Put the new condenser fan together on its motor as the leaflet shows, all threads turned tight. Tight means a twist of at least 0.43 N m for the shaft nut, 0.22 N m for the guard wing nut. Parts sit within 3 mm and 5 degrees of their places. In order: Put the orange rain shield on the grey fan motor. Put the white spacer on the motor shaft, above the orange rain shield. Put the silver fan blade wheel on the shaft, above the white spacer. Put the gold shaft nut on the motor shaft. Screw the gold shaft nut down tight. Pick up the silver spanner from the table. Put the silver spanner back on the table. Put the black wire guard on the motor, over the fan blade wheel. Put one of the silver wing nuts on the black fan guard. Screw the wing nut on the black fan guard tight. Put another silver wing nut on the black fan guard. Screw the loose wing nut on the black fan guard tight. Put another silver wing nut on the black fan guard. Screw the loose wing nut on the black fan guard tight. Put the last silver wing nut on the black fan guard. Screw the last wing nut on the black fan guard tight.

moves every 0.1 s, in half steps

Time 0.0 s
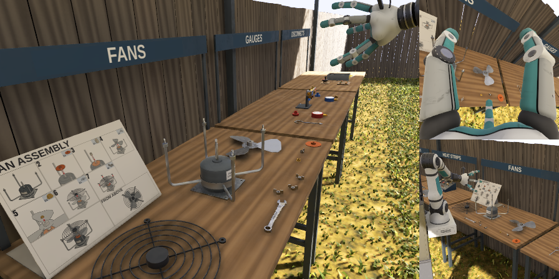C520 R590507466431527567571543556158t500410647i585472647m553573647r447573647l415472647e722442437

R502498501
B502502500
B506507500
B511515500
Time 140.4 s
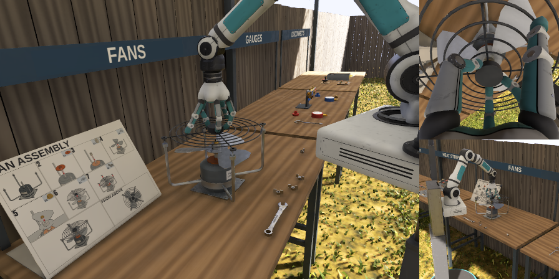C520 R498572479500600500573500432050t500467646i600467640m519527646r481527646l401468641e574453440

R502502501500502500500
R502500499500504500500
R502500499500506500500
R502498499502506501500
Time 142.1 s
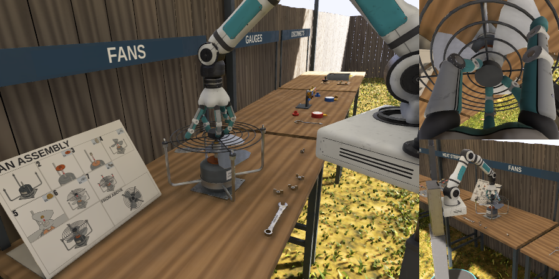C520 R498577478500600500572500431050t500467646i600467640m520526646r481527646l401468641e572455441

hold
hold
R502498499
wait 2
R502500499t500507498m496494498r504494498l499500500
Rt500500499m500499500r500499500
Rt500499500m500501500r500501500
Rm500501500r499501500
Rt500499500m500501500l501500501
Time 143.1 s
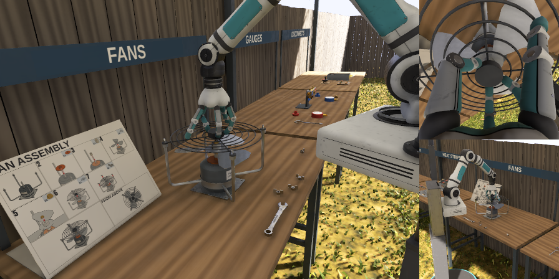C520 R498577478500600500572500431053t500465646i600467640m521528646r480528646l401468641e572455441

Rm501501500r499501500l500500501
Rt500497500m502502500r498502500l501500501
Rt500498500
R504498501i503499498m501502500l497499498
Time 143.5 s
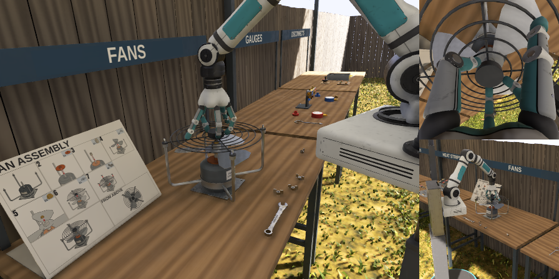C520 R497577478500600500572500431059t500462646i600467640m522530647r478530646l402468641e572455441

Ri506498495r499501500l494498495
Rt500499500i508497493m500501500r499501500l489496491
Ri507498494m500501500l491497493
R502496499i507498495
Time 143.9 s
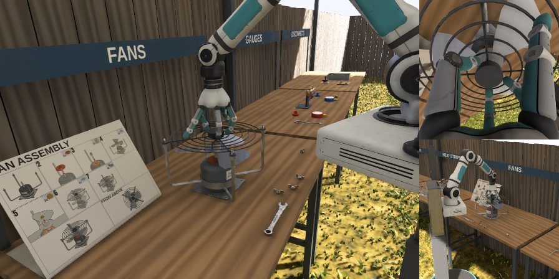C520 R498577479500600500572500431061t500461646i604466637m523531647r477531646l394465635e572455441

Ri505499496
R502486499t500503500i508497493m498497500r502498500l494498495
R504468499t500507500m496494500r504495500
R514446494t500510500m494492500r506492500
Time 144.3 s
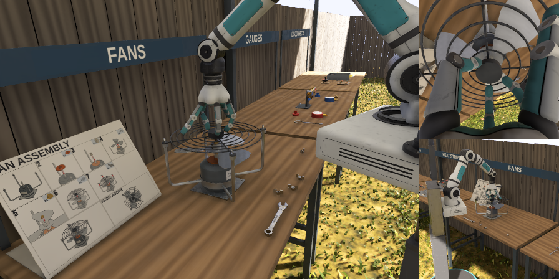C520 R498573478500600500572500431053t500466646i611463630m520528647r480528646l389464631e574454441

R529428485500502500500t500511500m493491500r507491500
R550428473500504500500i501500499m496494500r505493500
R570438460t500504499i500501500m497496499r502497499l499500499
R587456450500504500500t500500501i500500499m499499500r500499500l498500498
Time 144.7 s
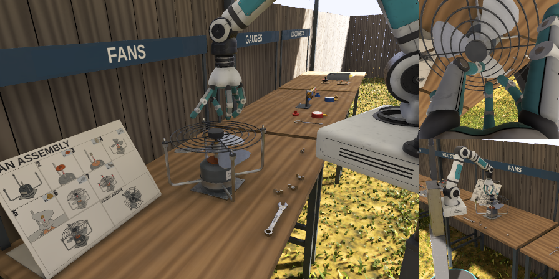C520 R509559472500600500571501429035t500475646i611464631m515521646r485521646l389464631e587446434

R597474447t500503500m498497500r501498500
R601490446499504498500t500504499i502499498m498497499r502497499l498500498
R601502446499504498500t500511495i501500500m494492496r506492496l501500500
R597518445500506500500t500501500i504499496m499499500r501499500l497499497
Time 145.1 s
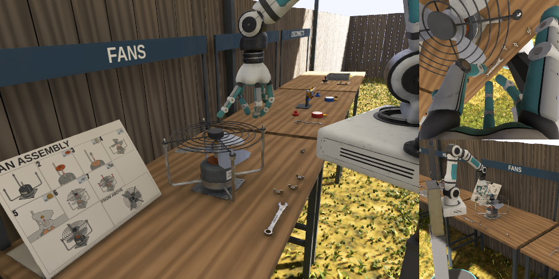C520 R530558460500600501568501427023t500481644i610464632m512516645r488517644l392465634e606441424

R594536448500506500500t500501500i503499497m499499500r501500500l497499497
R582558455498504499500t500504498i498501501m497496498r502498499l498499498
R564580466499504498500t500498501i501500499m501501501r499502501l496498496
R542596477499504498500t500496502m502503501r499501502l496499496
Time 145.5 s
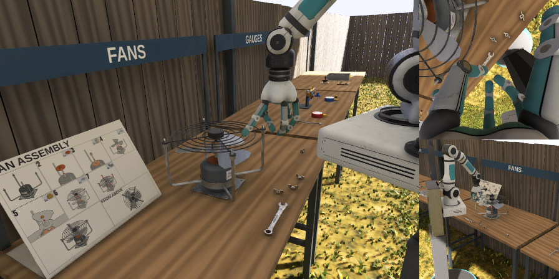C520 R545572451500600500565500424023t500481644i610464631m511515645r488517645l392465633e614440420

R524606488500506500500i503499497m503504502l496499496
R512610495l496499496
R506612500500504500500
R503608503500504500500l496499496
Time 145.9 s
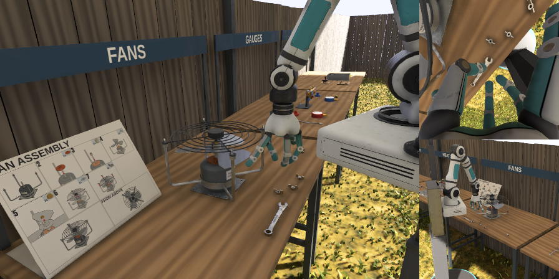C520 R547596450501600500563500422029t500477646i612464629m513518646r487518647l391465633e595443429

R503602505
R504588509499520502500
R505570520501552502500
R506554531501580502500
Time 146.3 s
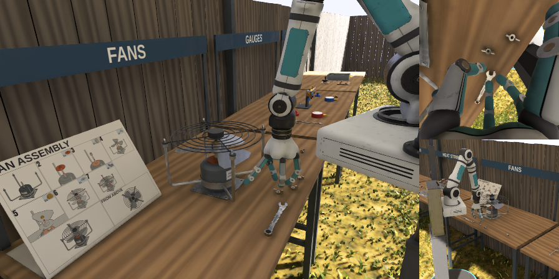C520 R548614453500600500541500409029t500477647i613464629m513518646r487518647l391465633e575453439

R506544537502596501500
R507534533500590500500
R503524526500570500500
R504514516500544500500
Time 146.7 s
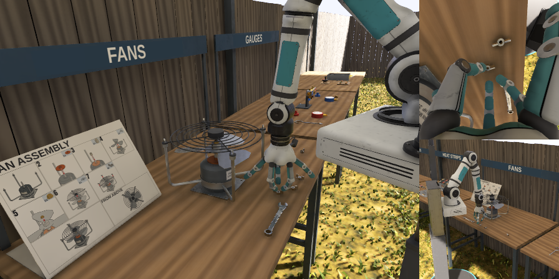C520 R548621459501600500484500401029t500477647i613464629m513518646r487518647l391465633e569459447

R502504507502518501500
hold
hold
hold
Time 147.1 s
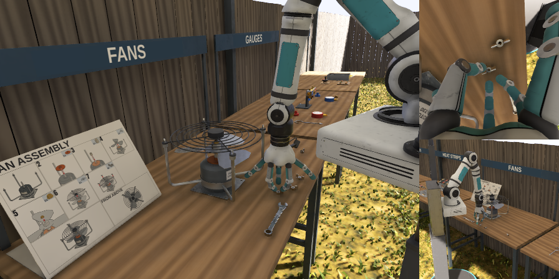C520 R548621460500600500480500402029t500477647i613464629m513518646r487518647l391465633e569459448

R502506499500498500500
R502512501499496502500
R504520501499496502500
R504522499t500502500m499499500r501498500l496498496
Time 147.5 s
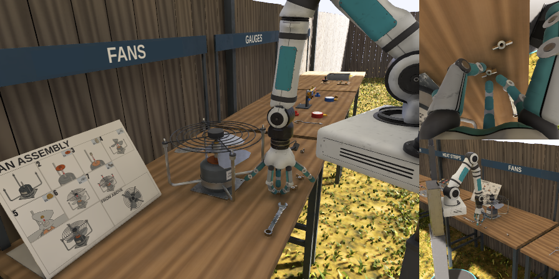C520 R548625460500600500482500402029t500477647i613464629m513518646r487518647l391465633e567462449

R502518499t500505500m497496500r503495500
R502510499t500508500m495494500r505493500
R502504501t500505500m494492500r503495500
Rt500505500m497496500r504495499
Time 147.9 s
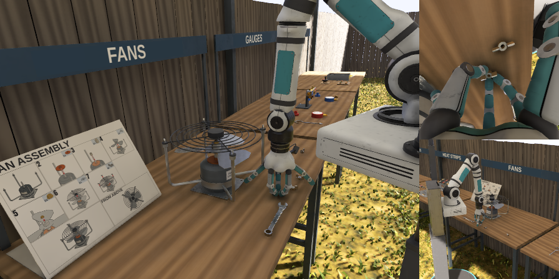C520 R548627460500600500482500402015t500484647i613464629m509512647r491512647l390464632e565464450

Rt500503500r501498500
Rt500504498i500500501m499498498r503497498l498500498
R502496499500496500500t500507497i497501503m497495497r504495497l501501501
R503482490500478500500i494502505l505502504
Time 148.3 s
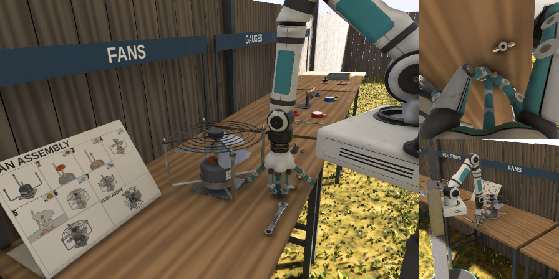C520 R548626460500600500485500401010t500487646i612464630m508511646r493510646l392465634e565464450

R501466482500456500500t500505497i494502505l506502505
R500446471500430500500i494502505l505501504
R500434465500414500500i494502505l503501502
R500424465500410500500i494502505
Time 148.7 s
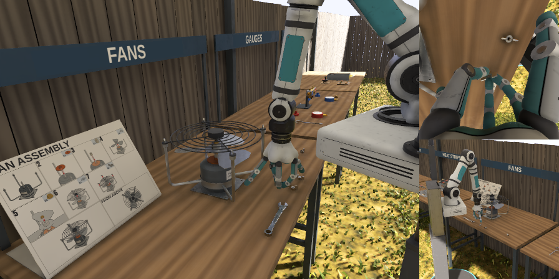C520 R548615454500600500537500407009t500487646i604466636m508510646r493510646l399467639e572456442

R500420471500418500500i494502504
R501410482498448499500i494502504l503501502
R503402490498480499500i493502504m497497498l504501502
R501396496i493502504
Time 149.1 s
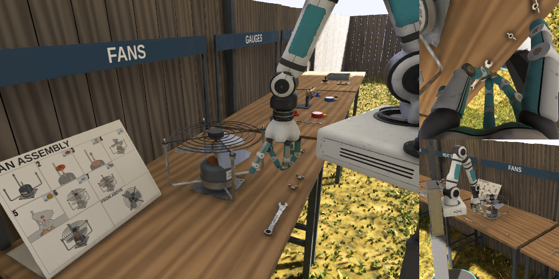C520 R547595450500600500564500423009t500487646i597469641m508511646r493510646l403469641e590445431

R499394498i493502504l503501502
R489396495i493502503l504501502
R476402491
R454416485500510500500
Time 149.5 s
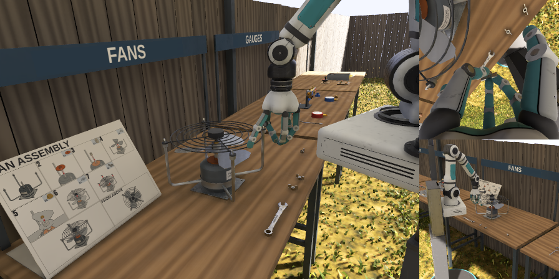C520 R544574448500600500564501423009t500487646i589471645m507511646r493510646l407470644e610440422

R435436479500520500500l502501501
R417462472498532499500l503501501
R407482467498542499500
R404496466498546499500
